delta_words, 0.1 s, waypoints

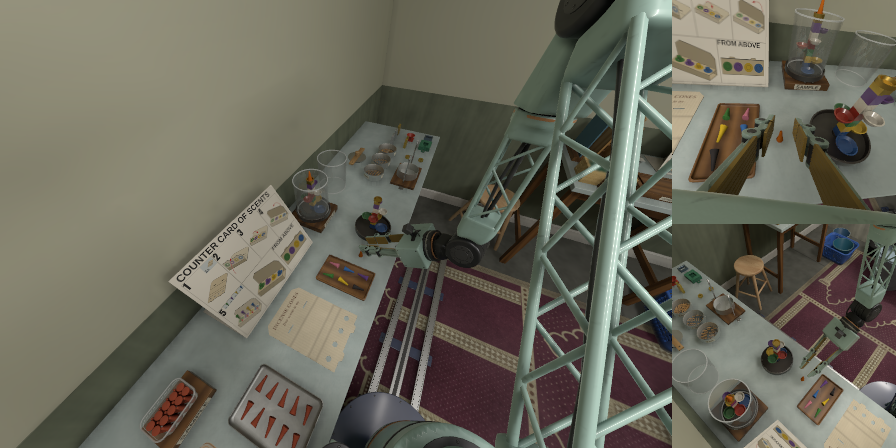R 124 684 491, -64 62 46, 58 0 81, 38. Base. Camera 781, 0 76 66, 100 0 0

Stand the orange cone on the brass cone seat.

R left 4 down 11 away 1 tipaway 0 B500500500
